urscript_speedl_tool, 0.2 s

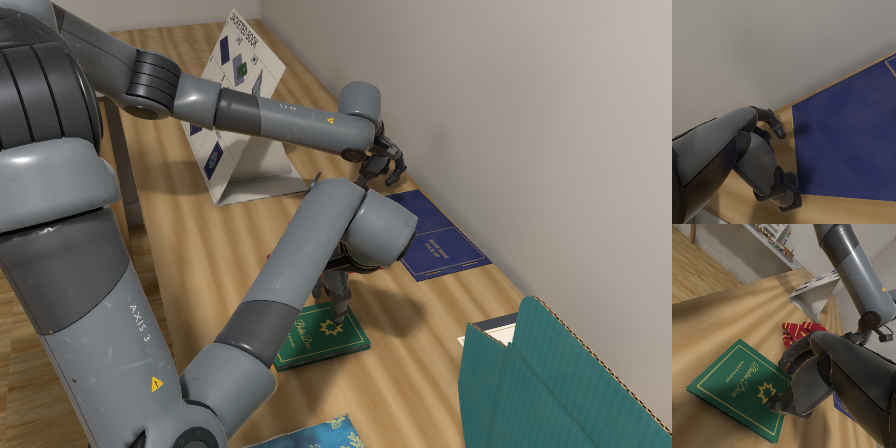R -2 612 747, -3 100 4, -37 -5 93, 43, tips 17 17 124, 26 77 125, 6 77 125, -15 74 121. L 82 643 1142, -23 97 7, -65 -10 -75, 33, tips 17 -13 110, 27 -81 111, 6 -44 75, -13 -41 67. Base. Camera 1448, 1 54 84, 100 -1 0

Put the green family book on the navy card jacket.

speedl(in_tool([0.122, -0.013, 0.037, 0.00, 0.01, 0.07]), a=5) # right
rq_move(55) # right
set_thumb([0.000, -0.054, 0.000]) # right
set_index([0.005, 0.055, 0.000]) # right
set_middle([0.000, 0.059, 0.000]) # right
set_ring([-0.004, 0.049, 0.006]) # right
speedl(in_tool([0.000, 0.000, 0.000, 0.00, 0.00, 0.00]), a=5) # left
rq_move(168) # left
set_thumb([0.000, 0.000, 0.000]) # left
set_index([0.000, 0.000, 0.000]) # left
set_middle([0.000, 0.000, 0.000]) # left
set_ring([0.000, 0.000, 0.000]) # left
set_base([0.000, 0.000, 0.00])
